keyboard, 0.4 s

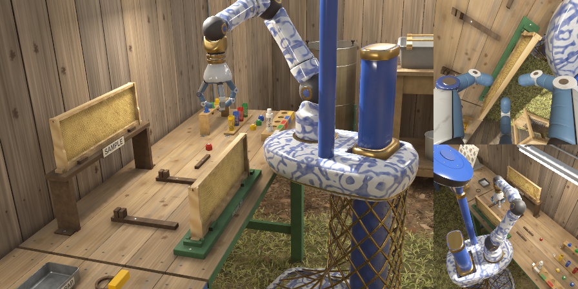R -16 431 1498, 0 100 0, 94 0 -35, 47, tips 0 -32 132, 27 16 133, -27 15 132. Base. Camera 726, -2 35 94, 100 6 0

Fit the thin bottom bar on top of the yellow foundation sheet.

esc
